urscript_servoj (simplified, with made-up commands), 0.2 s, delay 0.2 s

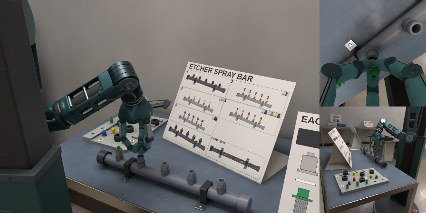R joints 79 -11 129 39 -102 120, 192 -217 107, -1 0 -100, -100 8 1, 7, tips 0 -12 152, 10 6 152, -10 6 152. Torso joints 755. Base. Camera -610 -416 556, 92 15 -37, 14 -99 -6
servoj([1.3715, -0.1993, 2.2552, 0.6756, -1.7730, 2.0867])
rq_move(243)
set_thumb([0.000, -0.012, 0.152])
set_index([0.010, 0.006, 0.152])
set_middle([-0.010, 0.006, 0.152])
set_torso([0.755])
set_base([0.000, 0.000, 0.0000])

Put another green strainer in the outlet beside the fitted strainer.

servoj([1.3705, -0.2146, 2.2115, 0.6684, -1.7253, 2.0489])
rq_move(255)
set_thumb([0.000, -0.006, 0.149])
set_index([0.002, 0.002, 0.148])
set_middle([-0.002, 0.001, 0.148])
set_base([0.000, 0.000, 0.0001])
